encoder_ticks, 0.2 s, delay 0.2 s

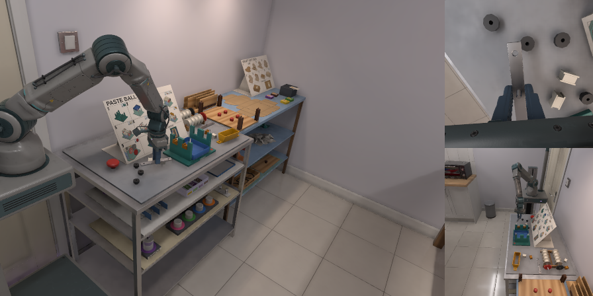R joints 50 50 37 109 -47 39 -141, 511 -174 87, -1 1 -100, 38 92 0, 17. Torso joints 595. Base. Camera -294 -1007 804, 74 47 -48, 58 -81 12
2612,2614,2473,3285,1513,2491,448,17,595,0,0,2048

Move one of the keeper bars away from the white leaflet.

2588,2710,2442,3197,1466,2481,392,0,595,0,0,2048
